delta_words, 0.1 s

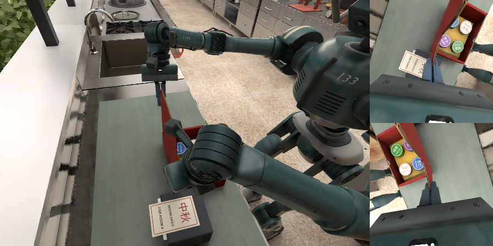R -63 405 519, 4 93 -37, -99 0 -11, 2. L 17 406 235, -16 93 34, 90 0 43, 2. Base. Camera 588, 3 69 72, 100 -4 0

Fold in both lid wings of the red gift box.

R right 14 near 1 cw 14 open 1 L right 11 away 7 ccw 15 open 2 B500500500
